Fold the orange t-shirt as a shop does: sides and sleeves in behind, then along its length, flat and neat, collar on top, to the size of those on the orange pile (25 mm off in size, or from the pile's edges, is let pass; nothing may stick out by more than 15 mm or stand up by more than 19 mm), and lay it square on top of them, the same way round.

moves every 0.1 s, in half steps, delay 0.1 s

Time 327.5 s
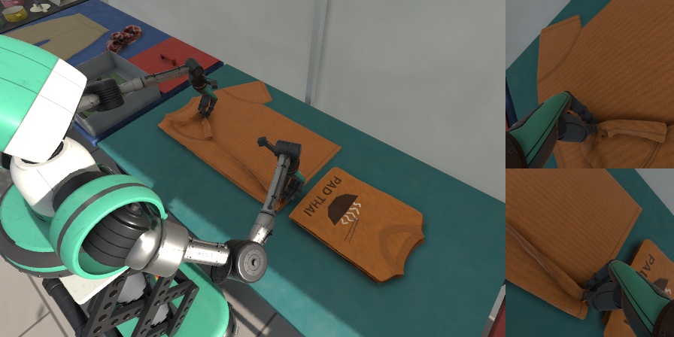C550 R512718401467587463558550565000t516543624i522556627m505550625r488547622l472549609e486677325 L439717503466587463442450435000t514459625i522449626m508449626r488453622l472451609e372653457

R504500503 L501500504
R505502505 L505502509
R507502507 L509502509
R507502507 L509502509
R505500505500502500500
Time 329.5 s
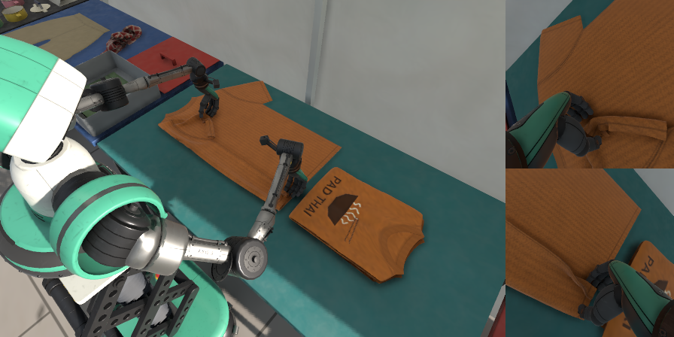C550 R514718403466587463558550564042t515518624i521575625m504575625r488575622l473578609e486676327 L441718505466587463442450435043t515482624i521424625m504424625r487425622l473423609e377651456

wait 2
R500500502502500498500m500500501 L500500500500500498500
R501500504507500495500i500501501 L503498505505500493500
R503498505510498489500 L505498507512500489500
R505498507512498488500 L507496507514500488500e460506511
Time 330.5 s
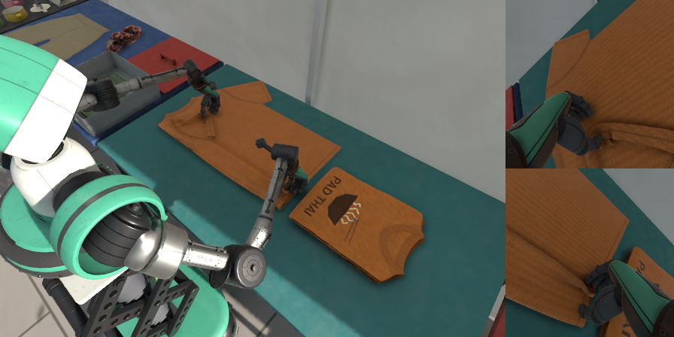C550 R516718405477594474562535570042t515518624i521576626m504575626r488576622l473578609e485678322 L443718507477594474437465430042t515482625i521424625m504424625r487424622l472422609e368653458

R509498511514500488500 L512498512514500486500
R511498512514500488500 L511498512514500488500
R510498514514500488500 L512498512514500488500
R510500516514500488500 L512498516514500488500
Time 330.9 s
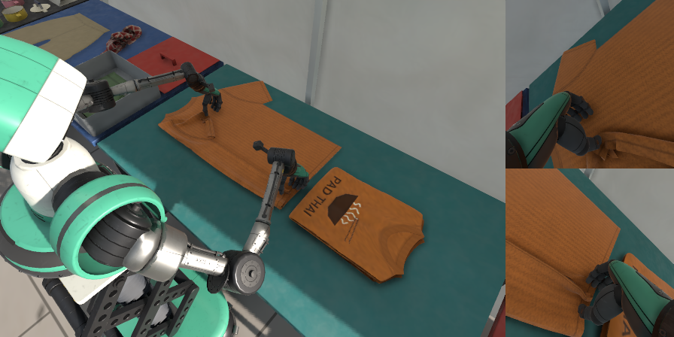C550 R518718408485598483565522573042t515518624i521575625m504575626r488576622l473578609e484679319 L446718510486598483435478427042t515482625i521424625m504424625r487424622l472422609e364655459

R512498518514500488500 L514500516514500488500
R514500518514500488500 L516500518514500488500
R516500518514498486500 L518500519514500488500
R517500521514498486500 L519498521514500486500
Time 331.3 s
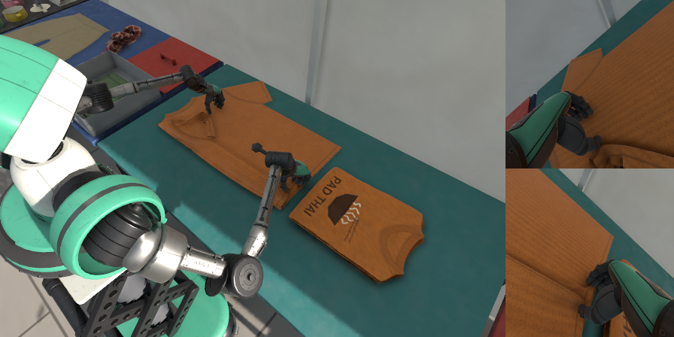C550 R521718412494600493566509574042t515518624i521575625m504575626r488576622l473578609e483680317 L449718514494600493434491426042t515482625i521424625m504424625r487424622l472422609e362656458

R517500521514500488500 L521498521514500486500
R517500523516500488500 L521500523516500488500
R519500523516500488500 L521500525516500488500
R521500525514500486500 L522500527514500488500
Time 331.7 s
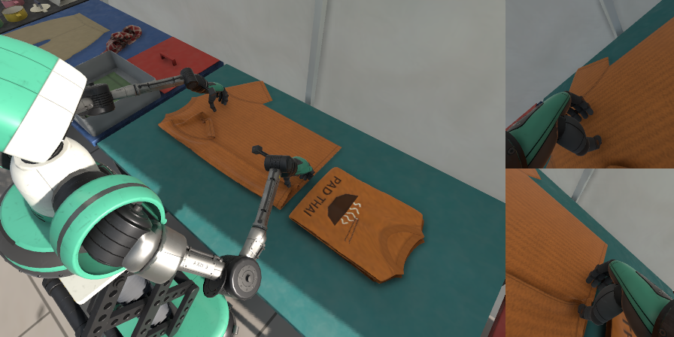C550 R525718417503600503566496575042t515518624i521575625m504575626r488576622l473578609e482681317 L454718519503600503434504425042t515482625i521424625m504424625r487424622l472422609e363657458

R519500523512500488500 L521500523512500489500
R510500514 L514500514507500493500
hold
hold
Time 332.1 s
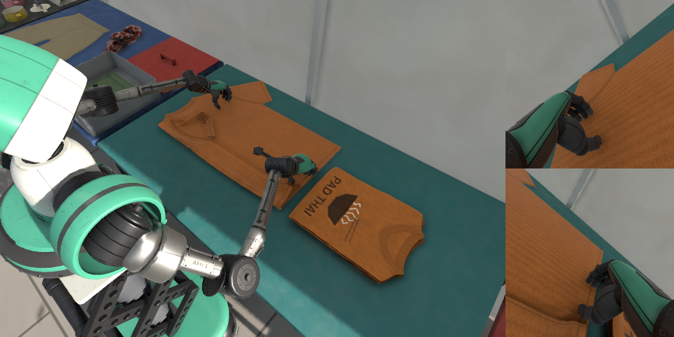C550 R529718421509599510566487574042t515518624i521575625m504575626r488576622l473578609e481682318 L458718523509599510434513426042t515482625i521424625m504424625r487424622l472422609e366658457

hold
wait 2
R498486500500500502500 L494482497500500502500
R496472497497500504500 L491464495497500504500
R495460495495502503500 L485450494495500505500
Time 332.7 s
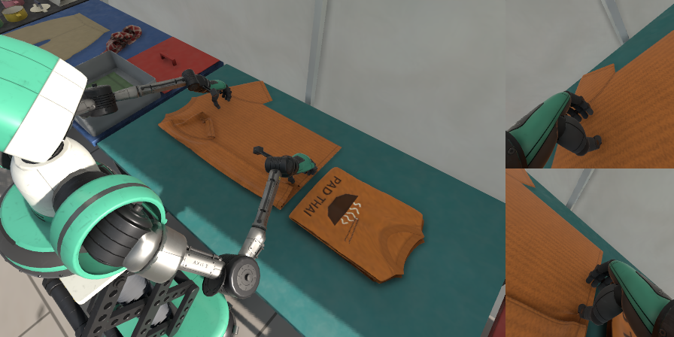C550 R528716421508599510566487574042t515518624i521575625m504575626r488576622l473578609e481682318 L457716523509599509434513426042t515482625i521424625m504424625r487424622l472422609e365658457

R495460491495502505500 L479450489493500507500
R494462487495500505500 L474450486493500507500
R491464481495500505500 L468450483495502505500e460476515
R487466474495500505500 L458452480495500503500
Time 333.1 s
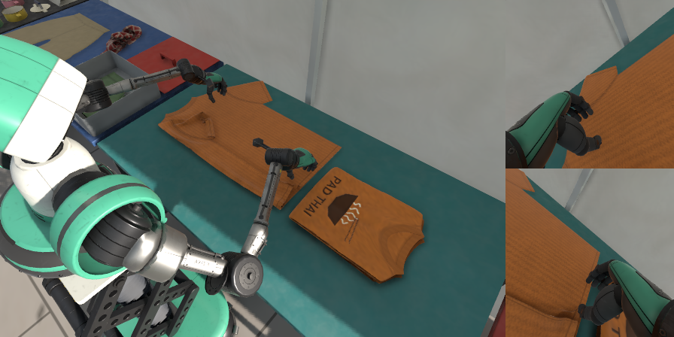C550 R527709419505600506566492574042t515518624i521575625m504575626r488576622l473578609e483680318 L453706521504600505434507425042t515482625i521424625m504424625r487424622l472422609e360655459

R484468468495500505500 L451454475495500503500
R483472461495500503500 L446460470495500503500
R480476457495500503500 L442464468495500503500
R480482453495500503500 L442472468495500503500
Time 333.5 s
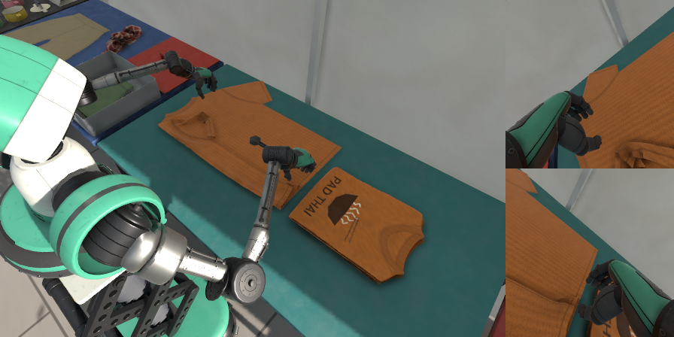C550 R524703412503600503567496574042t515518624i521575625m504575626r488576622l473578609e484679314 L443697515502600503434504425042t515482625i521424625m504424625r487424622l472422609e348651461

R482486455495500503500 L444478470495500503500
R484492457e504490460 L447486472495500503500
R485496466498500502500 L457490478
R491498479 L474496486
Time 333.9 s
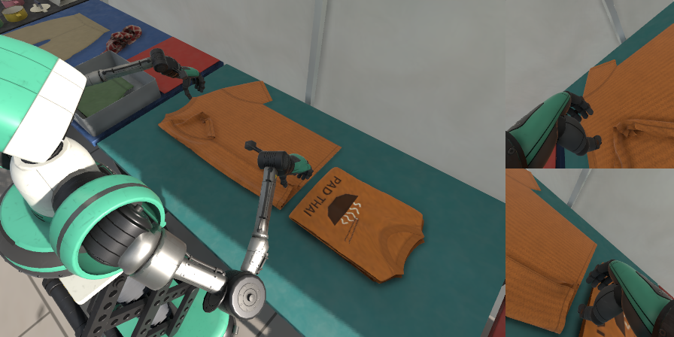C550 R520700403501600501567498574042t515518624i521575625m504575626r488576622l473578609e484677306 L431693509500600501434501425042t515482625i521424625m504424625r487424622l472422609e336648461

L491498495
hold
hold
hold
